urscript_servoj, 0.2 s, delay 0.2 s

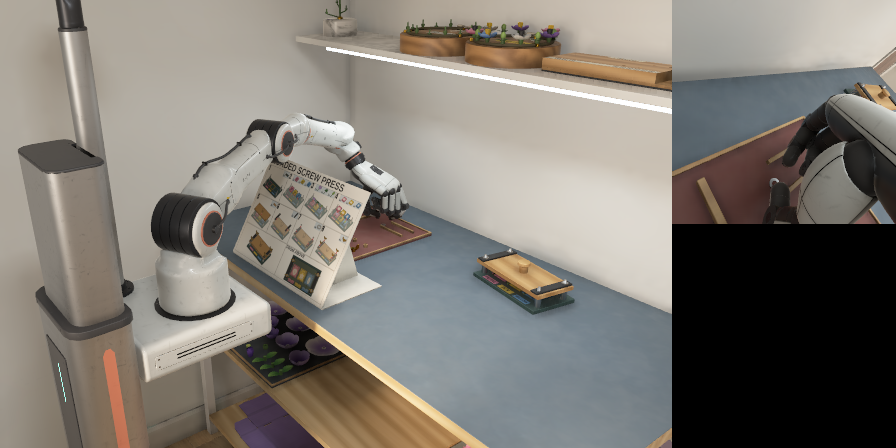R joints -27 70 38 -67 89 74, 814 227 24, 2 -3 -100, 48 -88 3, 11, tips 25 44 155, 25 90 156, 9 62 105, -14 57 94, -31 56 85. Torso joints 516. Base. Camera -478 -1168 799, 57 72 -38, 78 -62 -1
servoj([-0.4711, 1.2165, 0.6707, -1.1636, 1.5575, 1.2976])
rq_move(235)
set_thumb([0.025, 0.044, 0.155])
set_index([0.025, 0.090, 0.156])
set_middle([0.009, 0.062, 0.105])
set_ring([-0.014, 0.057, 0.094])
set_little([-0.031, 0.056, 0.085])
set_torso([0.516])
set_base([0.000, 0.000, 0.0000])

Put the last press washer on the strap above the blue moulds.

servoj([-0.4745, 1.2304, 0.6937, -1.1655, 1.5250, 1.3298])
set_ring([-0.014, 0.057, 0.093])
set_little([-0.030, 0.056, 0.085])
set_base([0.000, 0.000, 0.0001])
